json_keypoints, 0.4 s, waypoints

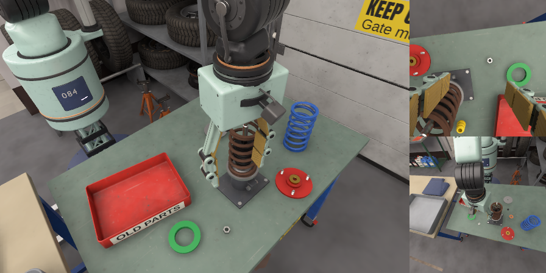R 921 140 234, 0 -1 -100, -26 -97 1, 103. Camera 1141 -109 665, -56 43 -71, 66 75 -6
{"arm": {"points": [921.3, 141.1, 353.8, 937.2, 199.2, 233.2, 905.1, 80.8, 234.4]}}

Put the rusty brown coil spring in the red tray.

{"arm": {"points": [914.7, 214.4, 410.2, 930.5, 273.3, 290.1, 898.5, 155.0, 290.3]}}
